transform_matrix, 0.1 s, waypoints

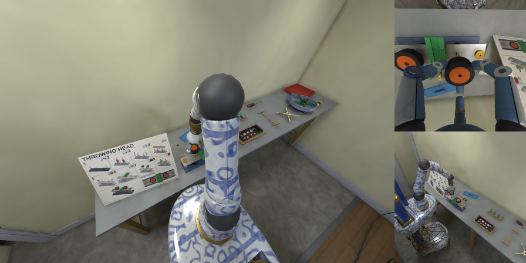R 413 -85 164, 3 8 -100, 50 86 9, 52, tips 0 -35 146, 28 16 145, -30 16 146. Base. Camera 10 113 802, 59 -32 -74, -48 -88 0
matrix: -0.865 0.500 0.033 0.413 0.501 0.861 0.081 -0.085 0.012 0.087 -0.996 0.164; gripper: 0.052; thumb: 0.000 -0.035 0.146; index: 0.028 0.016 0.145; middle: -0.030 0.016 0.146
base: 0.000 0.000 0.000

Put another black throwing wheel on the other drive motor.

matrix: -0.865 0.501 0.033 0.409 0.501 0.861 0.081 -0.085 0.012 0.087 -0.996 0.156; gripper: 0.037; thumb: 0.000 -0.024 0.143; index: 0.015 0.009 0.140; middle: -0.015 0.007 0.141
base: 0.000 0.001 0.000
